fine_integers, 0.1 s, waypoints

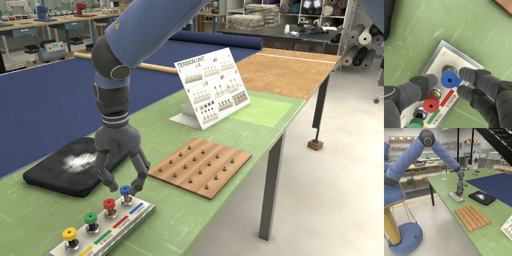R 759 -552 939, -1 -1 -100, -95 -32 1, 30, tips 0 -27 177, 15 25 178, -15 25 178. Base. Camera 358 16 1422, 31 -85 -43, -94 -35 0
75908,-55239,93860,25406,-18330,-40,2996,0,-2720,17691,1517,2535,17794,-1517,2517,17830,0,0,0

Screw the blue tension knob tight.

75895,-55281,93893,28772,-12695,-67,2959,0,-2642,17686,1517,2459,17782,-1517,2497,17846,1,-92,-2
